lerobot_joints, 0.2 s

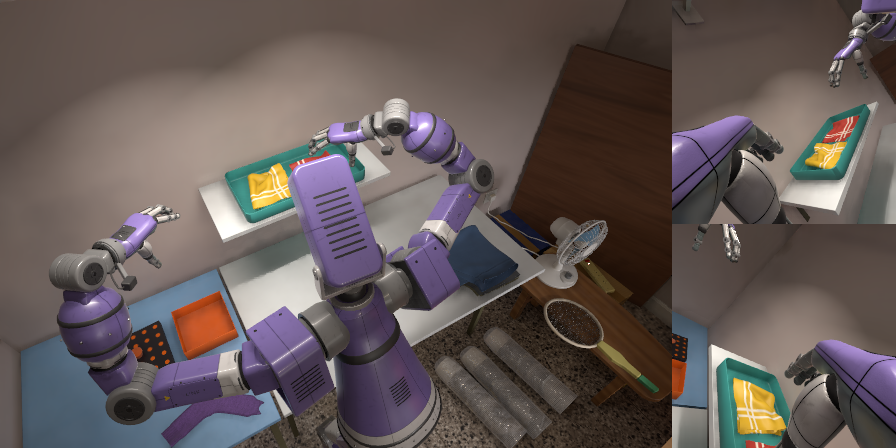R joints 147 74 -78 114 112 -70 1, 398 -209 602, 37 14 -92, 61 71 35, 96, tips 15 -12 123, 21 105 124, 4 106 125, -12 107 122. L joints 91 67 -11 100 117 -89 -11, 392 275 613, 29 -41 -86, -50 71 -50, 96, tips 15 12 123, 21 -106 124, 4 -106 126, -13 -107 121. Torso joints 490. Base. Camera -351 315 1329, 55 -39 -74, -60 -80 -3
{"right_j1.pos": 147.2, "right_j2.pos": 73.7, "right_j3.pos": -78.4, "right_j4.pos": 114.3, "right_j5.pos": 112.3, "right_j6.pos": -70.4, "right_j7.pos": 1.3, "right_grip.pos": 100, "right_thumb_x.pos": 14.9, "right_thumb_y.pos": -12.4, "right_thumb_z.pos": 122.9, "right_index_x.pos": 21.0, "right_index_y.pos": 105.4, "right_index_z.pos": 124.0, "right_middle_x.pos": 3.9, "right_middle_y.pos": 106.0, "right_middle_z.pos": 125.4, "right_ring_x.pos": -12.4, "right_ring_y.pos": 106.7, "right_ring_z.pos": 121.9, "left_j1.pos": 91.0, "left_j2.pos": 66.7, "left_j3.pos": -10.7, "left_j4.pos": 99.7, "left_j5.pos": 116.6, "left_j6.pos": -88.5, "left_j7.pos": -10.6, "left_grip.pos": 100, "left_thumb_x.pos": 15.0, "left_thumb_y.pos": 11.9, "left_thumb_z.pos": 122.9, "left_index_x.pos": 21.4, "left_index_y.pos": -106.1, "left_index_z.pos": 124.1, "left_middle_x.pos": 4.0, "left_middle_y.pos": -106.2, "left_middle_z.pos": 125.6, "left_ring_x.pos": -12.7, "left_ring_y.pos": -106.7, "left_ring_z.pos": 121.5, "t1.pos": 489.5, "forward.pos": 0.0, "left.pos": 0.0, "turn_left.pos": 0.0}

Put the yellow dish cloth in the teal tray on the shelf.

{"done": true}
